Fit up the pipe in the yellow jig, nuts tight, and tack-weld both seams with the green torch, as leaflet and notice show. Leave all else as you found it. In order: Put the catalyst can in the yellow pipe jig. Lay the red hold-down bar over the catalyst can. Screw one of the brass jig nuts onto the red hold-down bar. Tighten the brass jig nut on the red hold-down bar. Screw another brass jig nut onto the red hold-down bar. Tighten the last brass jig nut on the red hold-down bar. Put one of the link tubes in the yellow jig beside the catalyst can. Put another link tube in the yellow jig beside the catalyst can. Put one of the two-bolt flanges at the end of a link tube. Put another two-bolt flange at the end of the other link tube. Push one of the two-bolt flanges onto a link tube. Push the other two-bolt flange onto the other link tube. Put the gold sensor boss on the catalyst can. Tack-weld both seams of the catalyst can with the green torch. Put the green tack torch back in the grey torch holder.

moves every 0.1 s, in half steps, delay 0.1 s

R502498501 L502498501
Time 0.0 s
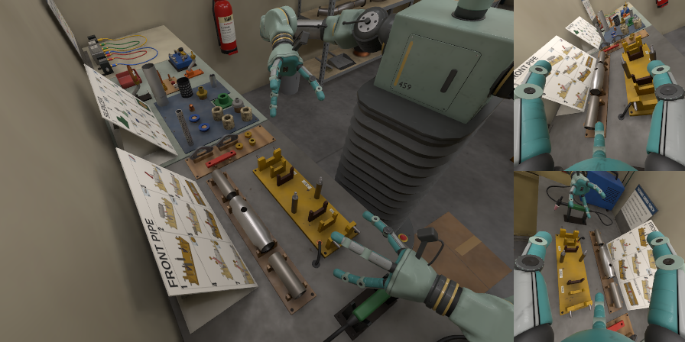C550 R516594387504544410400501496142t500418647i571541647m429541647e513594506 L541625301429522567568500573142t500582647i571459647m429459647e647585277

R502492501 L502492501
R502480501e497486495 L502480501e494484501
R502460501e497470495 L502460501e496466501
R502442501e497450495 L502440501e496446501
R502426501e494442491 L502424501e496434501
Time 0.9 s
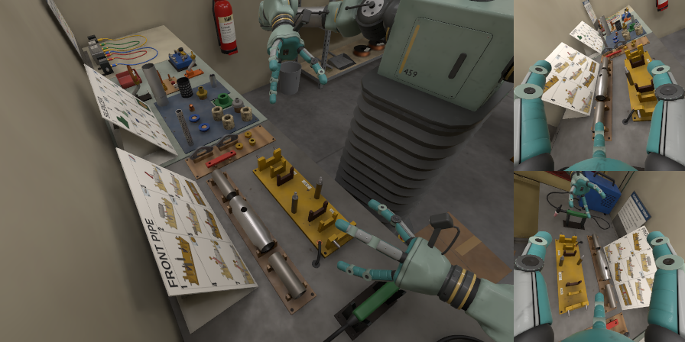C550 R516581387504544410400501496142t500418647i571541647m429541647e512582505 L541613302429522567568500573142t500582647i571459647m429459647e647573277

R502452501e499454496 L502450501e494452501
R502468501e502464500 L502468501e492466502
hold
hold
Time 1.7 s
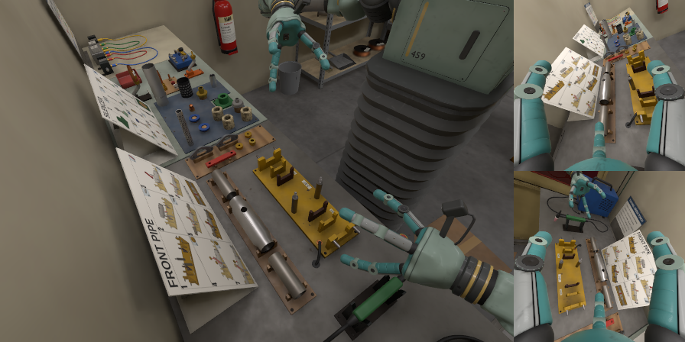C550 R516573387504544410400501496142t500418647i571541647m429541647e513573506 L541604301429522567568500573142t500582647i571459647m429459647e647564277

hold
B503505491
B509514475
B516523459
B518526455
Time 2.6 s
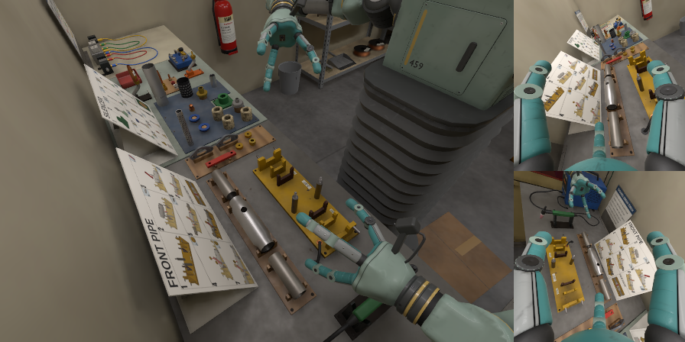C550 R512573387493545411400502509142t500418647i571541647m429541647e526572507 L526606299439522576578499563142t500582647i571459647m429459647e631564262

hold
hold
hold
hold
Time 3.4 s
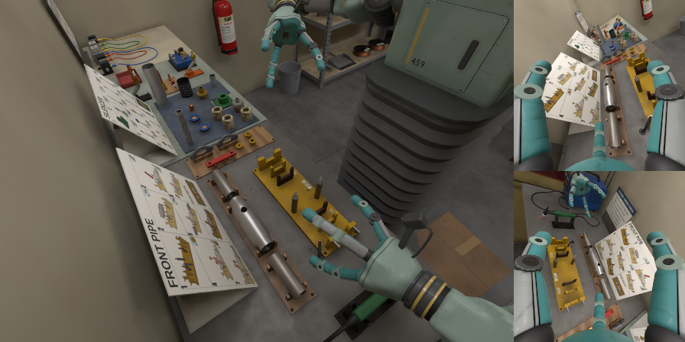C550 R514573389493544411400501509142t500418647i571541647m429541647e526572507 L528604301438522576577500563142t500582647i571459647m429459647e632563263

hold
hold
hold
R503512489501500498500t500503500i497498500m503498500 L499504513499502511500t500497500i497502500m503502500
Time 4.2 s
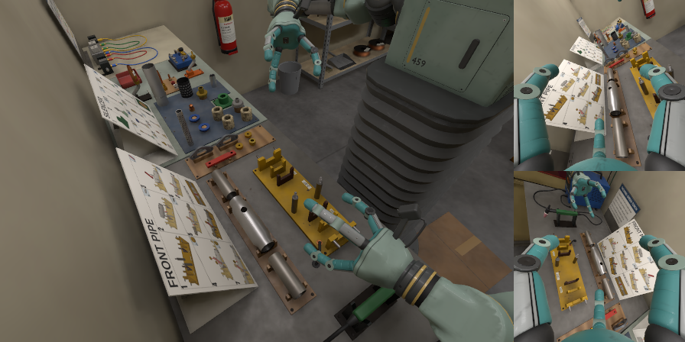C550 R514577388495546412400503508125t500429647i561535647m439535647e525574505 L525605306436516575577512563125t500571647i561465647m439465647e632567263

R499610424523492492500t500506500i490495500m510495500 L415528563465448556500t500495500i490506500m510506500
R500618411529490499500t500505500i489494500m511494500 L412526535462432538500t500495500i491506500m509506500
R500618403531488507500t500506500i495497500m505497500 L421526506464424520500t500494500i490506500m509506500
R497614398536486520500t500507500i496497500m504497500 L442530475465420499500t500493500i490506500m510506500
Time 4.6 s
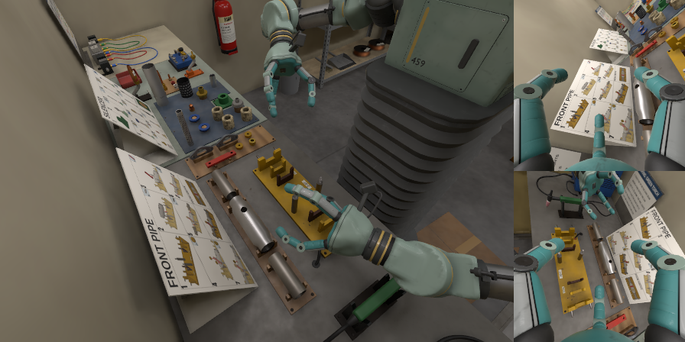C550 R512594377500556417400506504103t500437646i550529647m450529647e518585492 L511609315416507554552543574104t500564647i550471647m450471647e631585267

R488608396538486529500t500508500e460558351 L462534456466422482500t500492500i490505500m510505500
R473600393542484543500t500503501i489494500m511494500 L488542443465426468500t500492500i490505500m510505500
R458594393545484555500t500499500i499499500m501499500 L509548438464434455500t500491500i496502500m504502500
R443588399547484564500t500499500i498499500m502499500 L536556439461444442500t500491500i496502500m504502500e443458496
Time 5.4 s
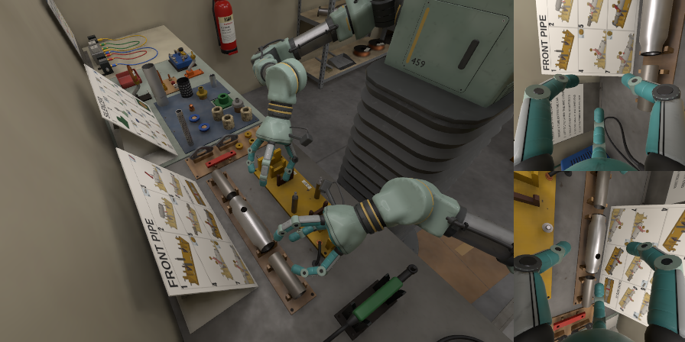C550 R498626347473582449411459480091t500446647i546526647m454526647e508597446 L513625299417554486528563572069t500546647i535479646m465479646e625592270

R479594441546484559500 L606524463455518421500t500497501i504498501m496498501
R496580458536486543500 L586512472465524437500t500501501
R505562472524490531500 L563504480476524453500
R509538485515494517500 L540500486486516470500
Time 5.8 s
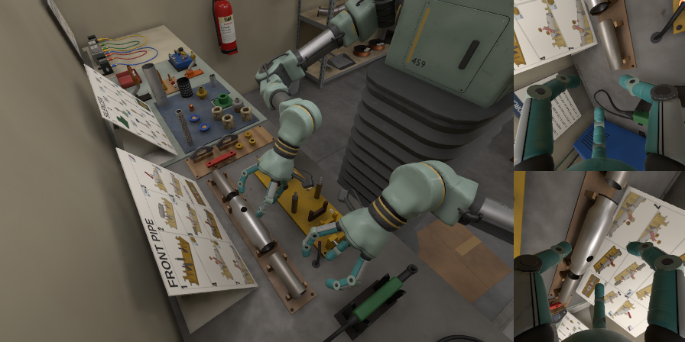C550 R493640339453581465428442461092t500446647i546527647m454527647e511602428 L528630293441577476558561554066t500542647i535480647m465480647e624578267

L521498493
R508506498503498503500
hold
R504500499
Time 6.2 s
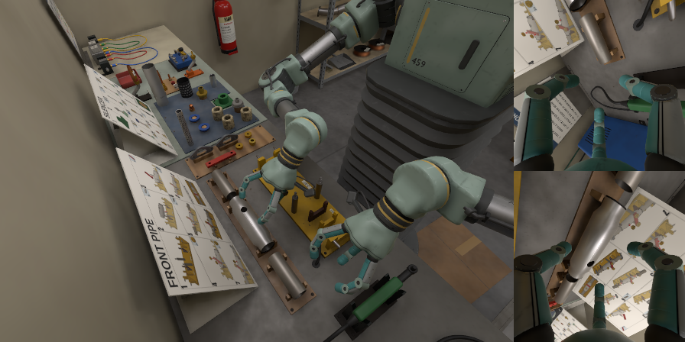C550 R494644338449580468433440457092t500446647i546527647m454527647e514604425 L532630291448582475566557548068t500542647i536479647m464479647e624574266

hold
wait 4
R508498500 L506500500
R511498501
hold
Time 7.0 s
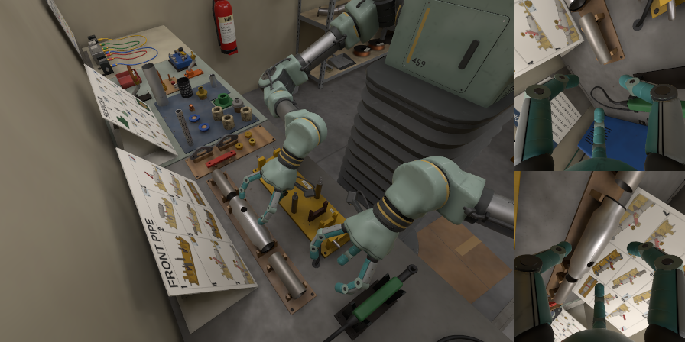C550 R493644338449580468433440457092t500446647i546527647m454527647e514604425 L532630291448582476567557548068t500542647i536479647m464479647e624574266

L506500500
R506498500
hold
hold
R495510497
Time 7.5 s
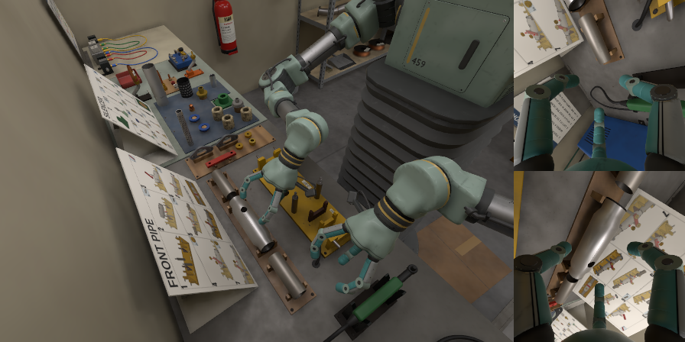C550 R494644338449580468433440457092t500446647i546527647m454527647e514604425 L532630292448582476567557548068t500542647i536479647m464479647e624574266

R484524496
R473540490499500502500
R466548488
R465552484
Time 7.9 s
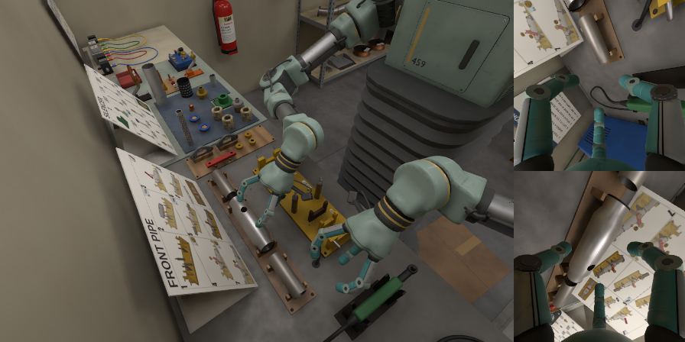C550 R491648337449580468433439457092t500446647i546527647m454527647e514605425 L532630292448582476567557548068t500542647i536479647m464479647e624574266

R468550481
R475546482
R480538485
R487526489
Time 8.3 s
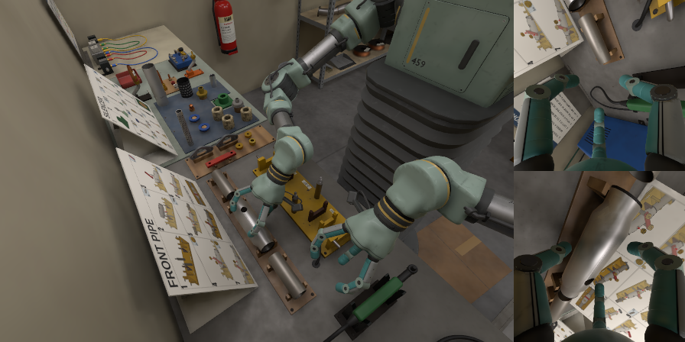C550 R485656334448579467433439458092t500446647i546527647m454527647e516607424 L532630292448582476567557548068t500542647i536479647m464479647e624574266

hold
hold
Rt500504500i496498500m504498500
Rt500511500i490494500m510494500
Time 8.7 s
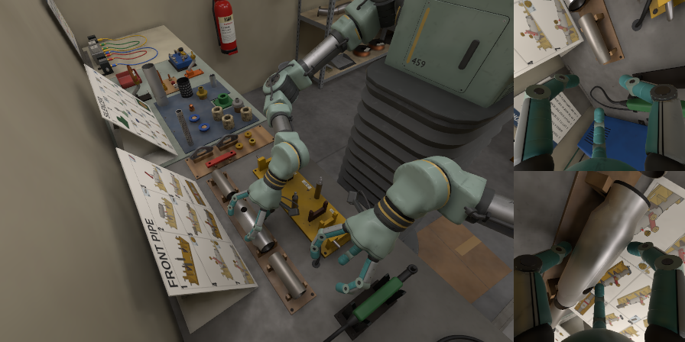C550 R484658333448579467433439458092t500446647i546527647m454527647e517608422 L532630292448582476567557548068t500542647i536479647m464479647e624574266

Rt500511500i490494500m510494500
Rt500503500i490494500m510494500
Rt500504499i494497499m506497499
Rt500516496i483489495m518489495
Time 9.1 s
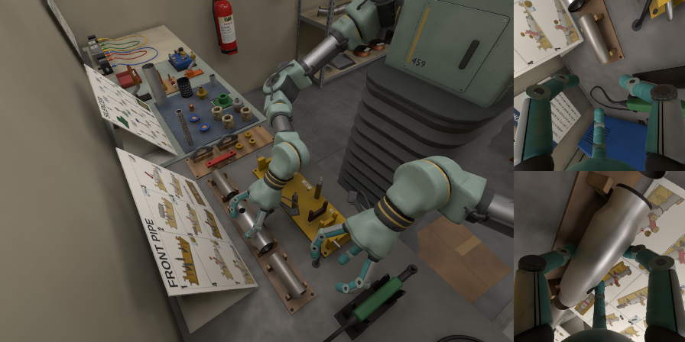C550 R484658333448579467433439458072t500453647i536522647m463522647e517608422 L532630292448582476567557548068t500542647i536479647m464479647e624574266

Rt500528492i472483488m528483488
Rt500530491i473482488m527481488
Rt500537488i476479488m523479488
Ri486479492m514478492
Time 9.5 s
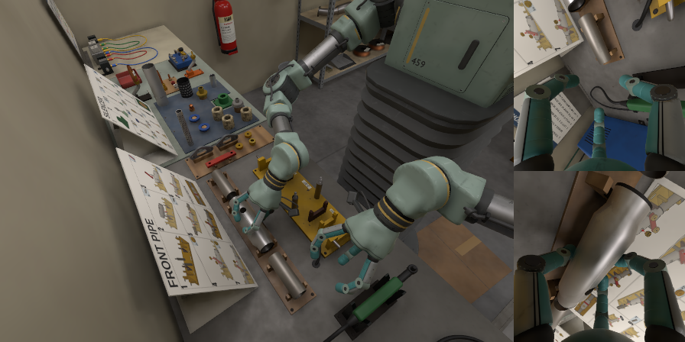C550 R484659333448579467433439458051t500454646i519519642m480519643e517608422 L532630292448582476567557548068t500542647i536479647m464479647e624574266

Rt500535489i490478493m511478492
Ri491477492m510477491
Ri492476492m510476491
hold
Ri493476492m508476491
Ri494475493m507475492
Ri495475493m506475492
Ri496475493
Ri497475493m505475492
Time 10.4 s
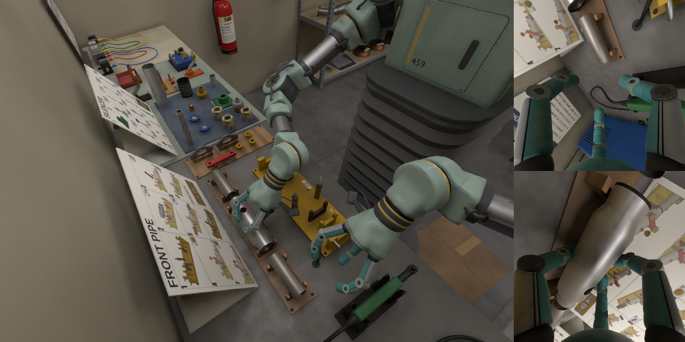C550 R484658333448579467433438458050t500453647i519518643m480518644e517608422 L532630292448582476567557548068t500542647i536479647m464479647e624574266

R507490502t500537488i498474493m504475492
R507478502
R507456502i499475493m503475492
R511428503e479466499
R517402508e474456502
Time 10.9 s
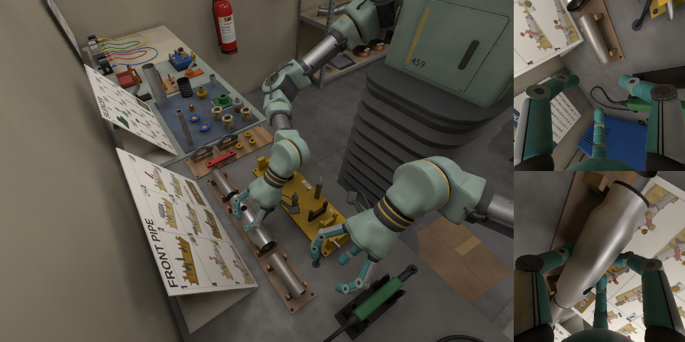C550 R484655333448579467433439458050t500452646i520516643m480516643e516608423 L532630292448582476567557548068t500542647i536479647m464479647e624574266

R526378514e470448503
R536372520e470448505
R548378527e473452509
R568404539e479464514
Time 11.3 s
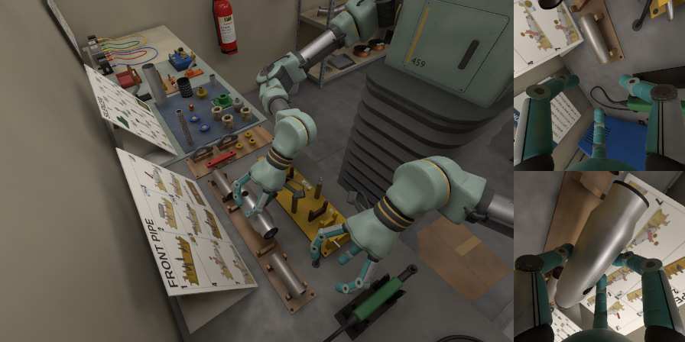C550 R487638335448579467433438458050t500451646i520516643m480515643e512601423 L532630292448582476567557548068t500542647i536479647m464479647e624574266

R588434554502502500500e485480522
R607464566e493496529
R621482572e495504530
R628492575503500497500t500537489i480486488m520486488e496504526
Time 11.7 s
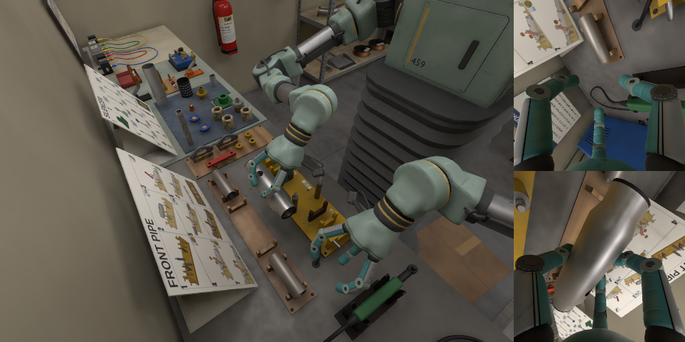C550 R499629343448579467433439458036t500465644i521506642m480505641e510597426 L532630292448582476567557548068t500542647i536479647m464479647e624574266

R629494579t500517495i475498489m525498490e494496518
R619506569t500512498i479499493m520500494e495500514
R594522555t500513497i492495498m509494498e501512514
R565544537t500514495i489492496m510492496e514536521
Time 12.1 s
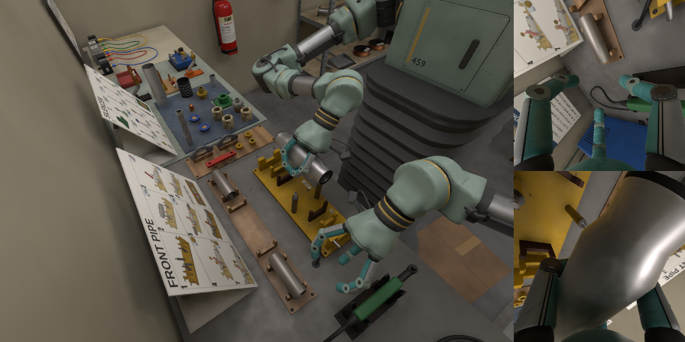C550 R517629354449579467433439458000t500487639i506501636m495501636e509596427 L532630292448582476567557548068t500542647i536479647m464479647e624574266

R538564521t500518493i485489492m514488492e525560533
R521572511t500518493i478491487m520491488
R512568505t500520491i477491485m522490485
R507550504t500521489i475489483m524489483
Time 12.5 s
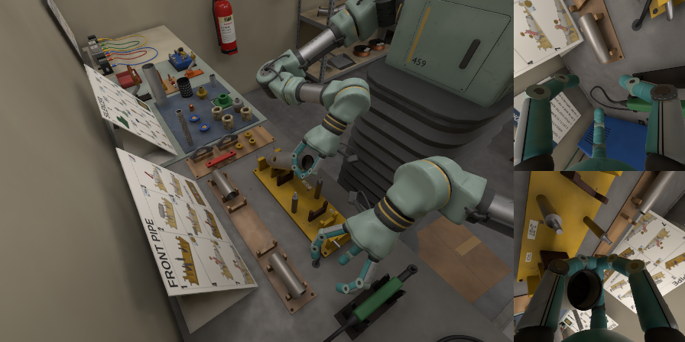C550 R523638357449580468433440457000t500491643i506500640m495501640e512602429 L532630291448582476567557548068t500542647i536479647m464479647e624574266

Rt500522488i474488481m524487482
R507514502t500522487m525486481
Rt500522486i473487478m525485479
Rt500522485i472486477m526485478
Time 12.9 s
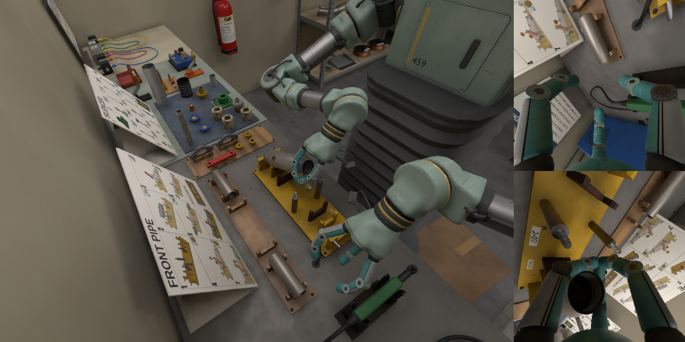C550 R523643357449580468433440457000t500493645i506501643m496503643e515608431 L532630291448582476567557548068t500542647i536479647m464479647e624574266

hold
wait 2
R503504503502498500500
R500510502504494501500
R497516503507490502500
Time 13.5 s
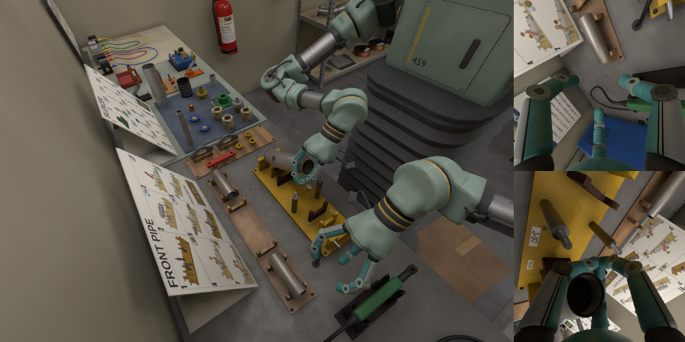C550 R523643357449580468433440457000t500493644i506502644m496503643e515608431 L532630292448582476567557548068t500542647i536479647m464479647e624574266

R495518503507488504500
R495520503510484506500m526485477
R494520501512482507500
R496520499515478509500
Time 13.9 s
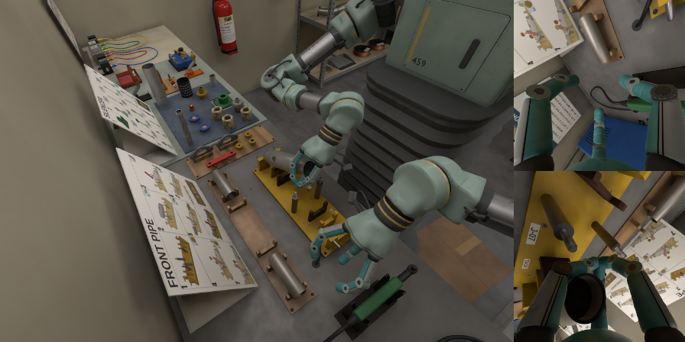C550 R521646358449580468437440451000t500493644i506501644m496502643e515608433 L532630292448582476567557548068t500542647i536479647m464479647e624574266

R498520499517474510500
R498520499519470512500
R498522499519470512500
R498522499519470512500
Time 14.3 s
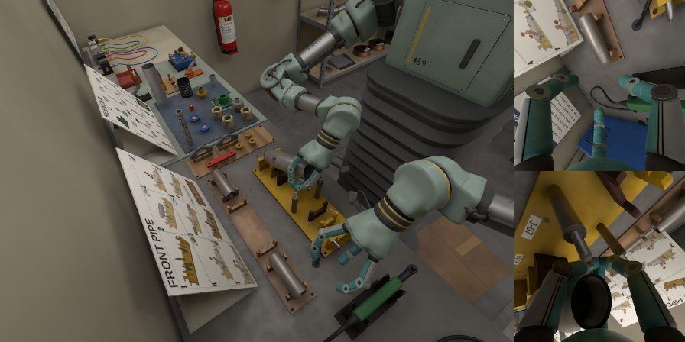C550 R520649357449580468447442439000t500493644i506501643m496502643e514608434 L532630292448582476567557548068t500542647i536479647m464479647e624574266

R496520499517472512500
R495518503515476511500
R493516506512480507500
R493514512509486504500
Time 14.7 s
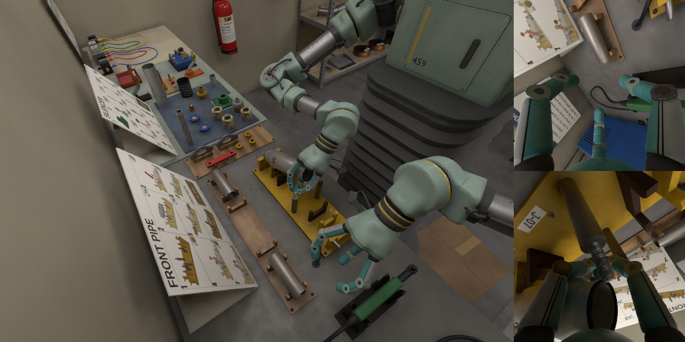C550 R520653357449580468460445426000t500493644i506501644m496502643e514607434 L532630292448582476567557548068t500542647i536479647m464479647e624574266

R491512515507490502500
R492510518
R490510519502496501500
R490510519502496501500
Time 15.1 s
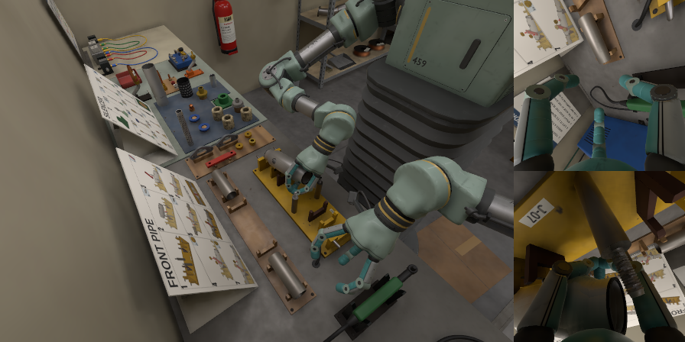C550 R518655358449580468466447422000t500493644i506501644m496502643e513607436 L532630291448582476567557548068t500542647i536479647m464479647e624574266

R490510519
hold
hold
hold
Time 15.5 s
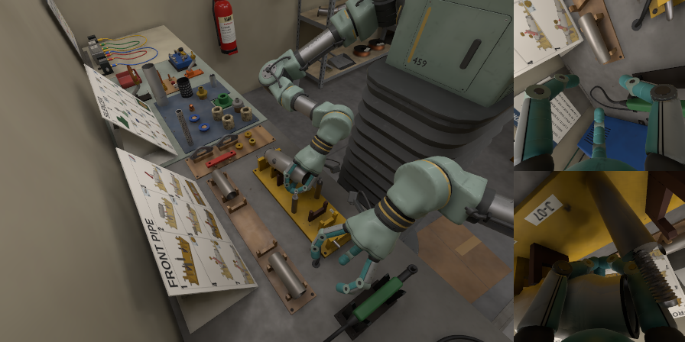C550 R517656360449580468468448421000t500493644i506502644m496503643e513607438 L533630291448582476567557548068t500542647i536479647m464479647e624574266

hold
hold
R500500506t500512493i485492490m514491490
R502498501t500499500i499500500m501500500
R508498498t500499500i501501500m499501500
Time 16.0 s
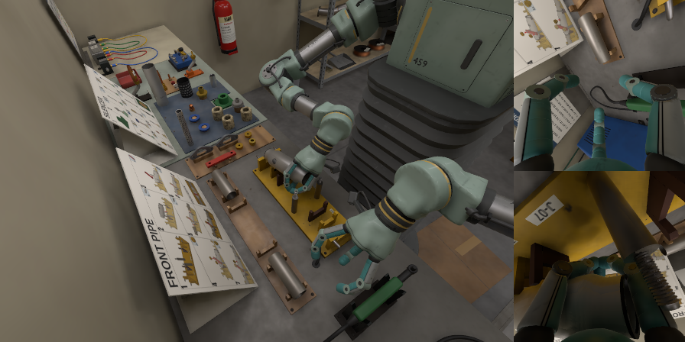C550 R517656360448580469468448421000t500493644i506502644m496503643e513607438 L533630291448582476567557548068t500542647i536479647m464479647e623574266

R511498495t500498500i502501500m498501500
R513496495t500497499i502501499m497501499
R513496495t500491500i507505500m491504500
R516496496t500480501i517511501m483510502
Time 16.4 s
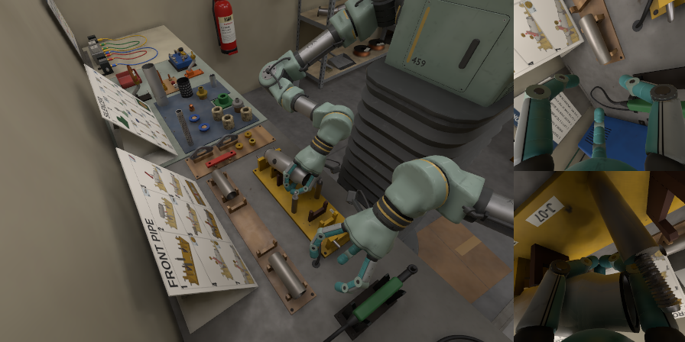C550 R518657360448580469468448421002t500490645i509503644m494504644e514607437 L532630292448582476567557548068t500542647i536479647m464479647e623574266

R516496498t500479501i519513502m484509503
R514496499t500482500i512508502
R513496501t500490500i504503501
R513498501i499500501m497501501
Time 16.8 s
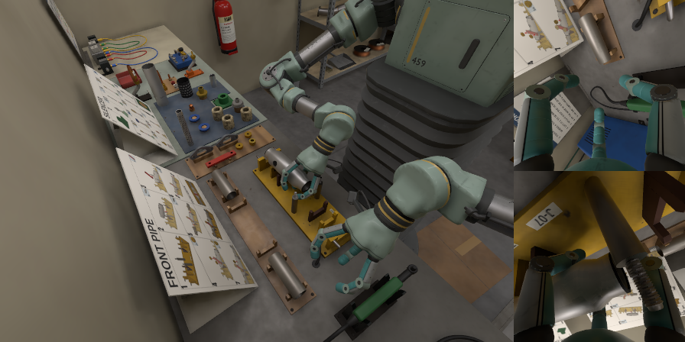C550 R519656359449580468468448421044t500466646i526515646m478513646e514608437 L532630292448582476567557548068t500542647i536479647m464479647e624574266

R513498501t500506499i492495497m509495497
R513498501t500520494i479488490m522488489
R513498501t500530489i469481481m531482480
Rt500524491i473483483m523486484
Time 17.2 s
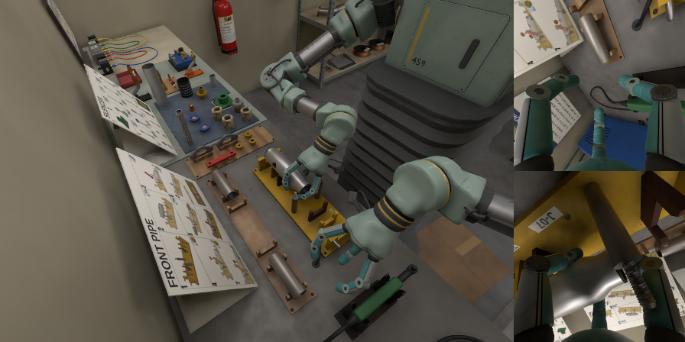C550 R520656359449580468468448421036t500467645i523514645m484509644e514608436 L532630292448582476567557548068t500542647i536479647m464479647e624574266

Rt500512497i489493496m510492496
Rt500498504i497501503m501502505
Rt500492506i503505506m496506508
Rt500489505i508508506m492508507
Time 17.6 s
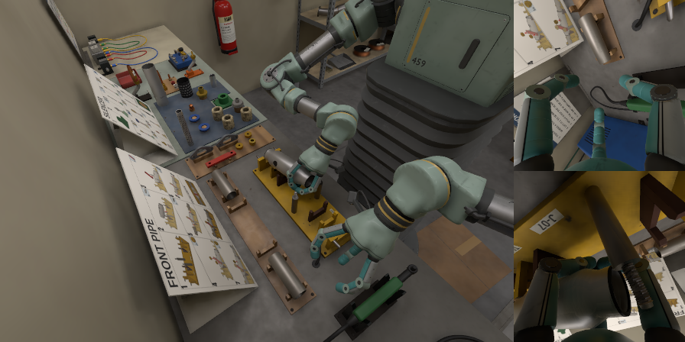C550 R521656359449580468468448421002t500486640i508502639m496501638e515609436 L532630292448582476567557548068t500542647i536479647m464479647e624574266

Rt500499503i502503504m499502504
Rt500507500i495498500m506496499
R506498500t500515496i484491493m516490492
Rt500515493i485491491m516489490
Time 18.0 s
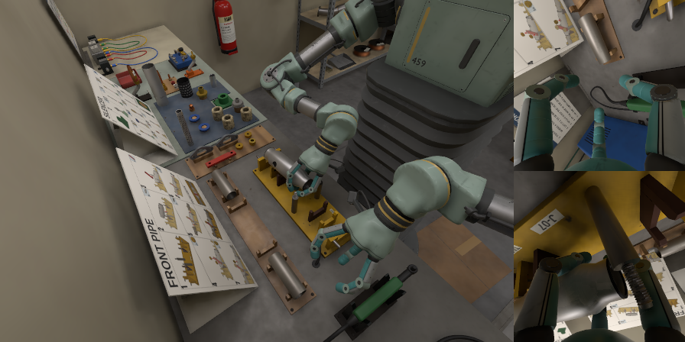C550 R521656359449580468468448421017t500478646i513508645m490507645e515608436 L532630292448582476567557548068t500542647i536479647m464479647e624574266

Rt500508496i494496496m508493495
Rt500499501i499501500m502499499
Rt500495503i502504502m500502501
R508496500i502504502
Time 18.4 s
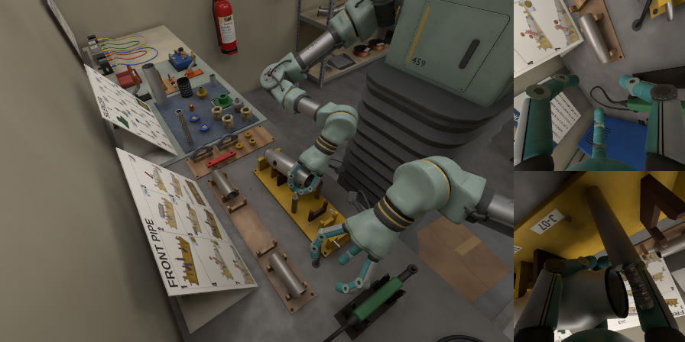C550 R521656360449580468468448421001t500487643i507501642m495502643e515609436 L532630292448582476567557548068t500542647i536479647m464479647e624574266

hold
Rt500501500i500501501
Rt500501500i500501501m500500501
Ri501501501m499500501
Rm499500501
Rt500499500m499500500
Ri501501501
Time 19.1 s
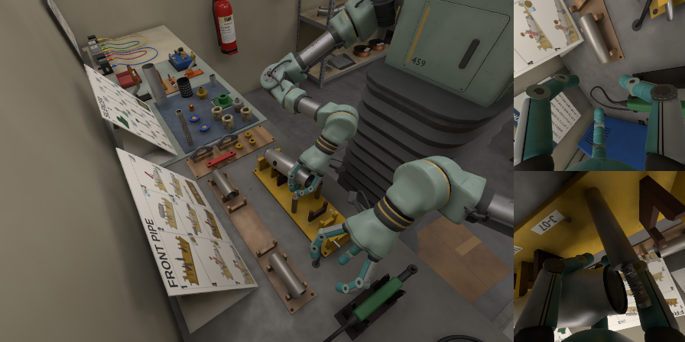C550 R521656360449580468468448421010t500482646i510506645m493505646e515609436 L532630292448582476567557548068t500542647i536479647m464479647e624574266

R504498499i501500500
R500498500t500501500i499500500m501500500
R496498499t500500499i501500500m499501500
R494498500t500498500i502501500m498501500
